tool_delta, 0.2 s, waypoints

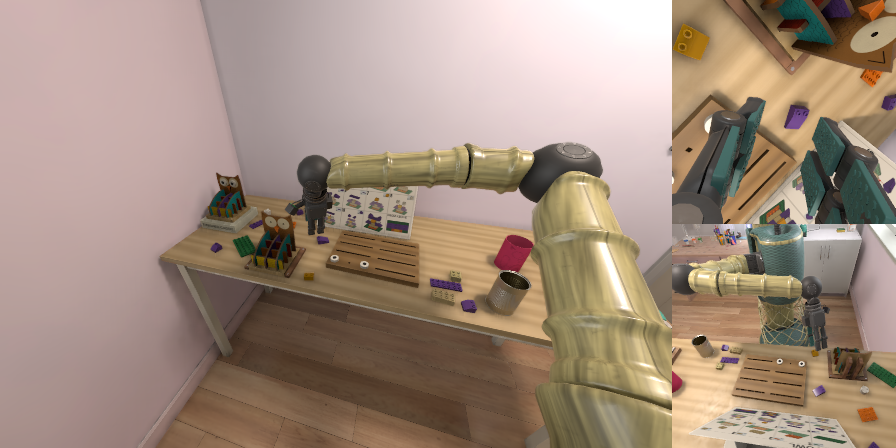R -71 393 621, -9 89 44, -22 -45 86, 42. Base. Head -8 33. Camera 571, 0 54 84, 100 0 0

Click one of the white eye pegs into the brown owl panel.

R485490511509515511500 B500500500
